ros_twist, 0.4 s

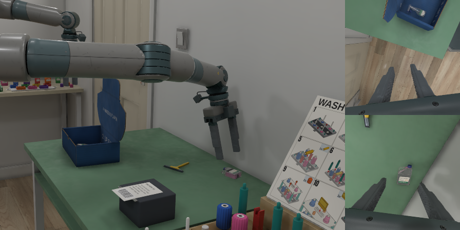R 760 -548 845, 6 -24 -97, 99 -7 8, 81. L 656 192 992, 0 0 -100, -99 -13 0, 40. Base. Camera -405 -1275 1298, 74 63 -24, 65 -76 4

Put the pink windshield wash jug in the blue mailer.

right_twist: {linear: {x: 0.005, y: -0.006, z: -0.011}, angular: {x: -0.01, y: 0.00, z: 0.02}}
right_gripper: {position: 0.081}
left_twist: {linear: {x: -0.001, y: 0.000, z: 0.001}, angular: {x: 0.00, y: 0.00, z: 0.00}}
left_gripper: {position: 0.040}
cmd_vel: {linear: {x: 0.000, y: 0.000}, angular: {z: 0.000}}
